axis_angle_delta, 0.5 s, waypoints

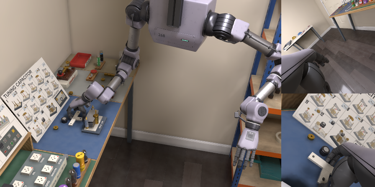R 333 -435 20, 0 0 -100, 24 -97 1, 54, tips 14 11 124, 24 81 125, 5 80 125, -12 41 60, -27 38 54. L 328 449 126, 0 0 -100, -100 0 0, 96, tips 15 12 123, 26 -105 124, 5 -106 125, -16 -106 122, -40 -102 103. Base. Camera 1492 469 1158, -76 -34 -56, -43 90 4

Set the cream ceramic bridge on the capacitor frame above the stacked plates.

right position: 0.0 2.8 8.8; rotation: -0.09 -0.22 0.97 0.5; gripper: 3.9; thumb: 0.1 0.6 0.0; index: 0.0 -0.3 0.0; middle: 0.0 -0.4 -0.1; ring: 0.0 0.1 -0.2; little: 0.0 0.1 -0.1
left position: 0.0 0.0 0.0
base: 0.0 0.0 0.0
